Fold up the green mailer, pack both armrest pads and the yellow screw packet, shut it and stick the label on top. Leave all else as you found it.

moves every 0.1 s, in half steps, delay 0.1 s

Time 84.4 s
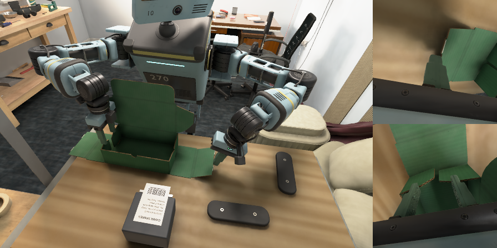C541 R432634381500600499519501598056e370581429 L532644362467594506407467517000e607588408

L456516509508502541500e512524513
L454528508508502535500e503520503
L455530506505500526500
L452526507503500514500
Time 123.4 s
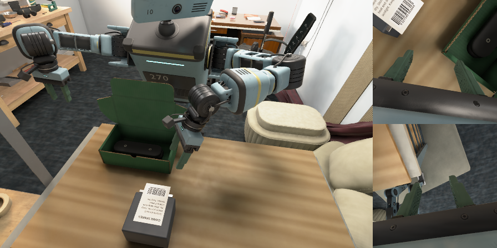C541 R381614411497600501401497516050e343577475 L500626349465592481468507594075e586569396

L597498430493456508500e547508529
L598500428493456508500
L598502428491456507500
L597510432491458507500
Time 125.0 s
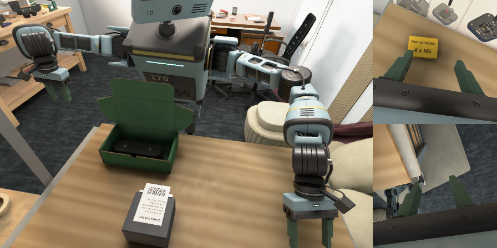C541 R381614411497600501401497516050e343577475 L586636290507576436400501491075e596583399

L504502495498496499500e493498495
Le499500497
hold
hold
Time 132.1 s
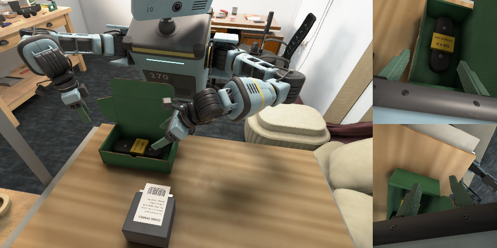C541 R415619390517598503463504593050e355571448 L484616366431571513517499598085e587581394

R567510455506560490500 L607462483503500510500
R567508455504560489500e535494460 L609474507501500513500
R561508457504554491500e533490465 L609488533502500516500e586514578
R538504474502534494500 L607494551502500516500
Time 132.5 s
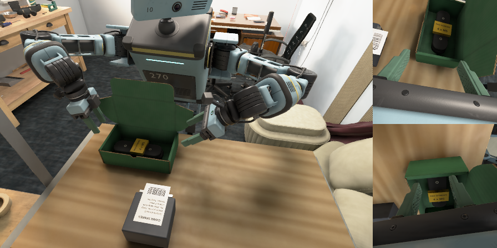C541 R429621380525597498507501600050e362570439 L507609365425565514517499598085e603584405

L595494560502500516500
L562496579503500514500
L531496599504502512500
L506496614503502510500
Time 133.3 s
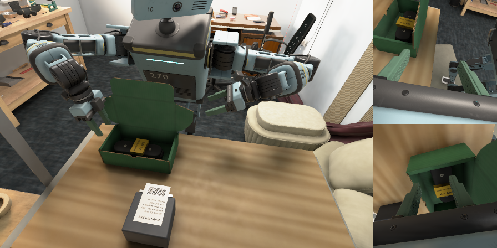C541 R432621378526596496517500599050e365570436 L524607399415550515517499599085e627587442

hold
hold
hold
hold
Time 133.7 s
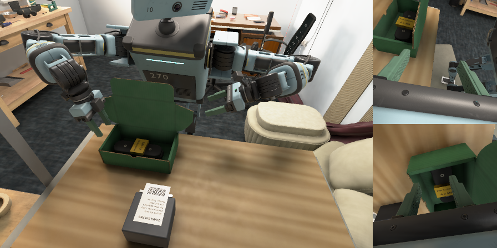C541 R432621378526597496516500599050e365570436 L524607399415550516517498599085e627587442

R500500500
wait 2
R499532497500502500500 L484512502500502500472
R498564493 L468524505
R498568495 L459526506
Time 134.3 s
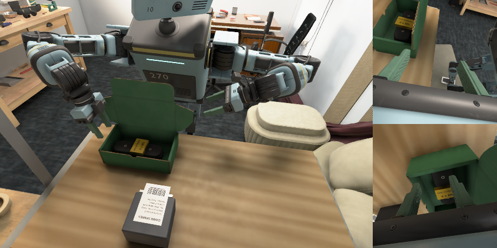C541 R432626377526597496517500598050e365571436 L522609399415550516518498598077e626587441

R501548498 L459524506
R502526501 L460522508499500502500
R499520502 L461522502
L463514467e476500450
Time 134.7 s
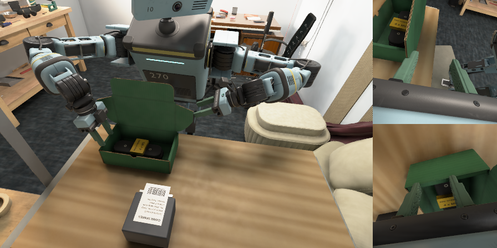C541 R432632377526596495518500598050e364575435 L513614401415550516518499598057e624588435

L464506437
L456500436
L443500453
L431498474
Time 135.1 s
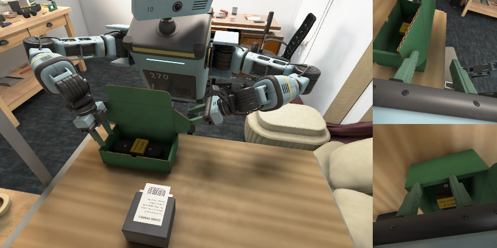C541 R432632377526596495517500598050e364575435 L504615390415550517518498598057e618589422

L424498490e452494441
L425500506e455490449
L430500514e461490457
L445500515e466492466
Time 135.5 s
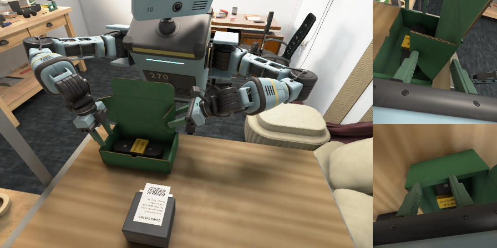C541 R432632377526596495517500598050e364575435 L489615389415550516518499598057e608588410

Re500498500 L462498509
L481500504
L494498500
hold
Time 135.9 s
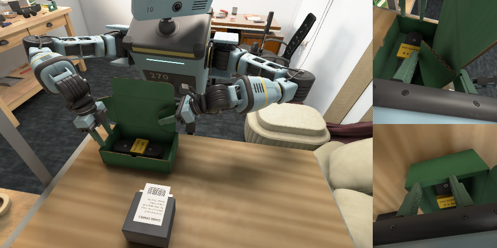C541 R432632377527596495517500598050e364574435 L482615391415550516518499598058e602586405

hold
R497490503501500498460 L499502502500496500460
R488464504499500491460 L500500504500492500460
R463444514494500472460 L502500507500490500460
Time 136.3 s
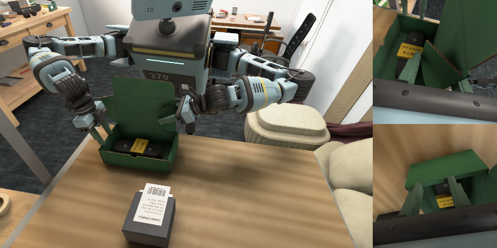C541 R432631377528596496517499598038e364574436 L482615391415550514516499599041e603586405

R434444528489500455469 L502498507500488500466
R418456548489500444500 L500498506500488500500
R422466564490500443500 L500498504500490500500
R452474582491500445500
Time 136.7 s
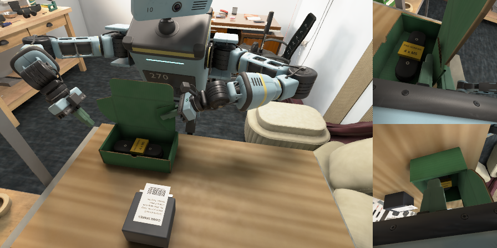C541 R417620385558581490518500598000e350580454 L482615392414550507508499600009e604584407

R486480593491500450500
R519488591493500457500
R535496576494500466500
R529500543496500481500
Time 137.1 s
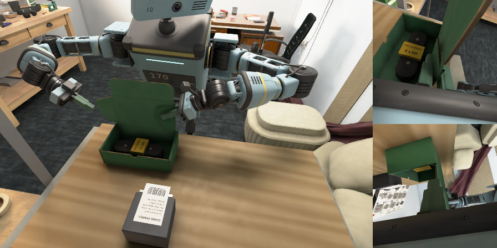C541 R416616404582555485518500598000e341588481 L483615392414550506506499600009e605583407

R511500515500498494500
hold
R499502497
R505502498
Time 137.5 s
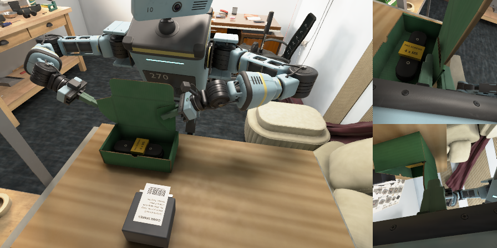C541 R418616407585550485517500598000e340589487 L483615392414550506506498600009e605583407

R526502495
R544500487e502494467
R535500458
R516500431
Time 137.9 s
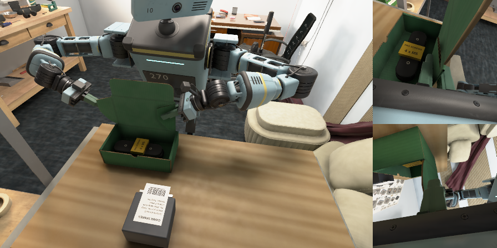C541 R424616405585550485517500599000e341589483 L483615392414550506506498600009e605583407

R517500427
R532502437
R552500449
R566500463
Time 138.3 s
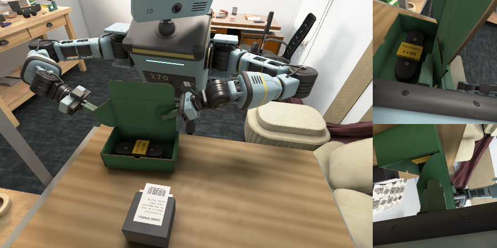C541 R429616390585550485517500599000e344589468 L483615392414550505505499600009e605583407

R572500485
R571500504
R564500524
R551500541
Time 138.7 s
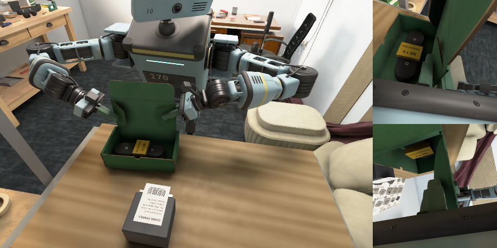C541 R444616388585550485517500599000e348589457 L483615392414550505505499600009e605583407

R532500540
hold
R493496467e508494484
R478488417
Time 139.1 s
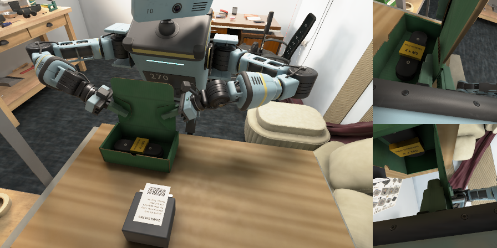C541 R449616393585550485517500598000e348588457 L483615393414550507507499600009e605584407

R480472407502500507500
R492460426502500516500
R511428455503500527500
R528410483505502536500e549400455
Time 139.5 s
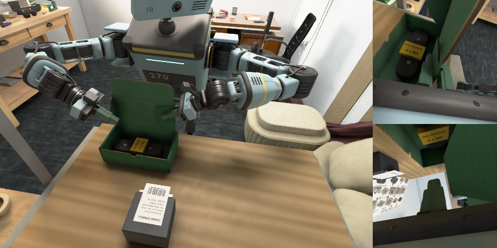C541 R447609375581557486517500599000e354584446 L483615392414550507507498600009e605583407

R538398495508502541500e561384459
R540402500508500541500e571388465
R547408512507500537500e577398472
R556412526506500534500
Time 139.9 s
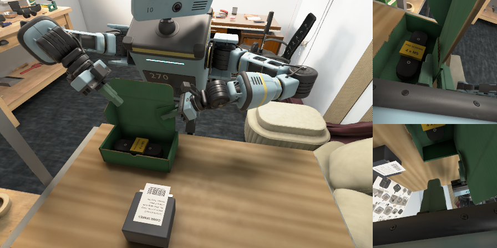C541 R455587375561579490517500599000e367561437 L483615392414550506507498600009e605583407

R564430539505500532500
R573446549505500527500
R577478562503500525500e569456488
R572504564503500520500e556480483
